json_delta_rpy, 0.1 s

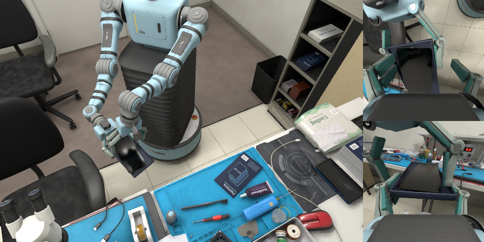R 601 84 57, 45 89 -7, 89 -44 8, 96. L 580 93 64, 15 -17 -97, -77 60 -22, 120. Camera 1002 486 882, -58 -22 -79, -33 94 -2

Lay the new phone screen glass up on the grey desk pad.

{"right": {"grip": 0.73}, "left": {"position": {"x": 0.0, "y": 0.1, "z": 3.1}}}
